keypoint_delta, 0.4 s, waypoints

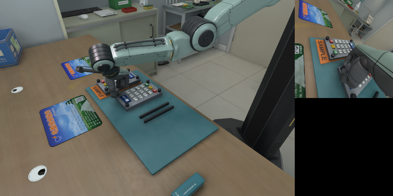R -144 482 640, -1 100 -2, 22 3 98, 1, tips 21 41 129, 24 69 131, 8 54 76, -14 52 68. Base. Camera 522, -2 62 78, 100 2 0

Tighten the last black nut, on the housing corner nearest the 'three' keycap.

R498501497511500503493499512t500498500i500502500m500499501r500500500 B500500500
